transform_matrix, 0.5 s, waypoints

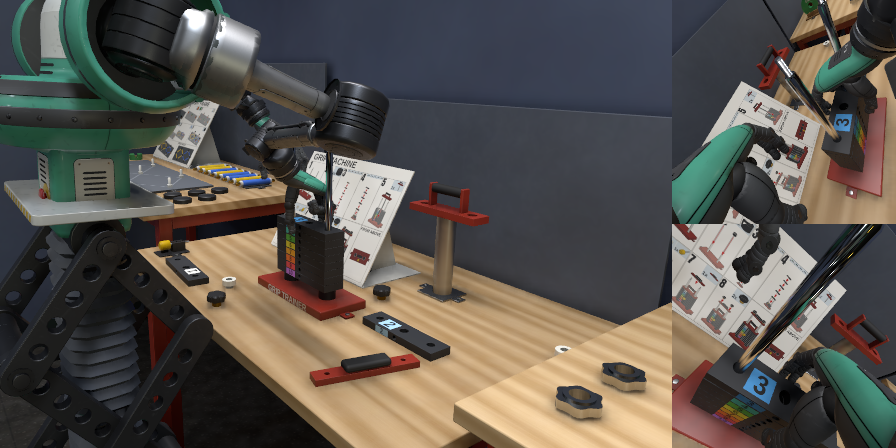R 435 63 165, 4 1 -100, 100 0 4, 65, tips 15 7 124, 23 86 126, 6 87 126, -10 40 66, -22 40 59. L 462 223 250, 0 0 -100, -72 70 0, 65, tips 15 -7 125, 24 -87 125, 7 -86 126, -10 -40 66, -21 -39 60. Base. Camera -227 -940 483, 57 78 -25, 81 -59 2
right matrix: 0.000 0.999 0.043 0.435 1.000 0.000 0.005 0.063 0.005 0.043 -0.999 0.165; gripper: 0.065; thumb: 0.015 0.007 0.124; index: 0.023 0.086 0.126; middle: 0.006 0.087 0.126; ring: -0.010 0.040 0.066; little: -0.022 0.040 0.059
left matrix: -0.698 -0.716 -0.004 0.462 -0.716 0.698 -0.004 0.223 0.006 0.000 -1.000 0.250; gripper: 0.065; thumb: 0.015 -0.007 0.125; index: 0.024 -0.087 0.125; middle: 0.007 -0.086 0.126; ring: -0.010 -0.040 0.066; little: -0.021 -0.039 0.060
base: 0.000 0.000 0.000

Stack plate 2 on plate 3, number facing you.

right matrix: 0.001 0.999 0.043 0.430 1.000 -0.001 0.005 0.073 0.005 0.043 -0.999 0.190; thumb: 0.015 0.006 0.124; ring: -0.010 0.041 0.066
left matrix: -0.697 -0.717 -0.002 0.462 -0.717 0.697 0.001 0.223 0.001 0.002 -1.000 0.250; thumb: 0.015 -0.006 0.124; middle: 0.007 -0.086 0.125
base: 0.000 0.000 0.001
